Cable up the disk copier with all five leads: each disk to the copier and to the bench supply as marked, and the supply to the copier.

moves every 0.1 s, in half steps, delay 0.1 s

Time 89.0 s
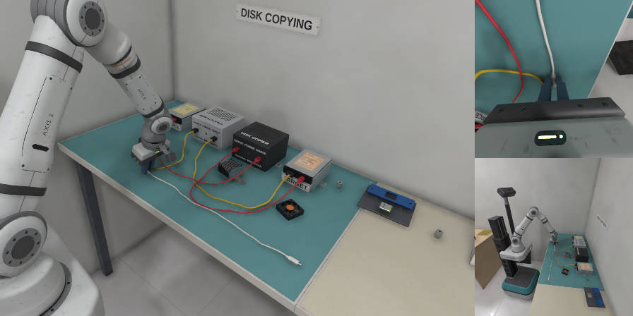C532 R436657469473594521439501421010e429529404

R512452493500506500500
R519434493500512500500
R527434503500522500500
R534444518500534500500
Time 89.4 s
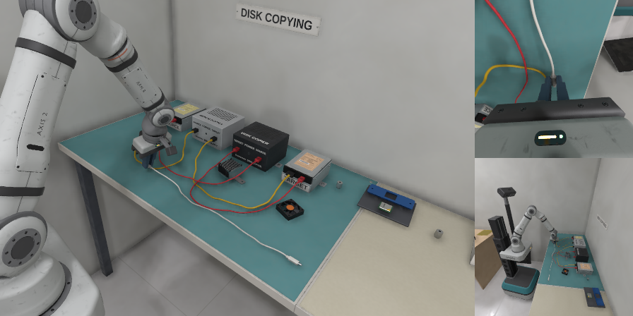C532 R438648468474594523435501424010e428524398

R542466542500546500500
R548482558500554500500
R552496570500558500500
R554500574502558501500
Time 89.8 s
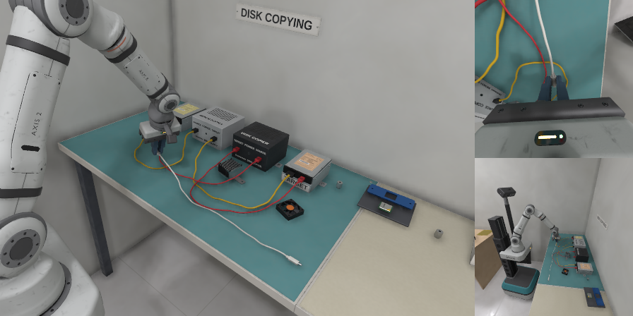C532 R446640475482594529416500446010e428523396

R554500574502558501500
R556500575501558498500
R553498576501560498500
R553500576501560498500
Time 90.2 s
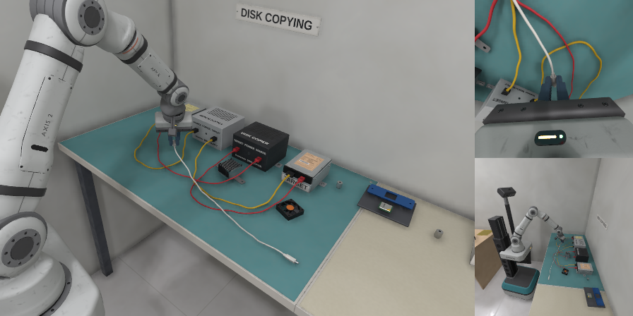C532 R458640490494594534401500484010e430528403

R551500572500558500500
R550502566502558501500
R540506552503558499500
R530514539501556498500
